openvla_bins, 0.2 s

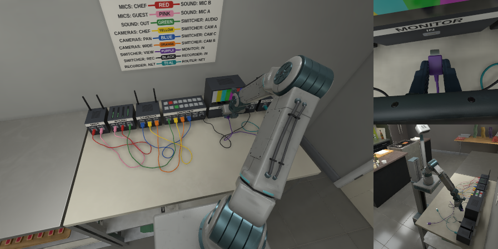R 241 -51 956, -5 30 95, 99 -10 8, 20. Base. Camera 737, 0 -67 -74

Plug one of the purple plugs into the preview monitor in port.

126 124 139 129 122 120 1 128 128 128
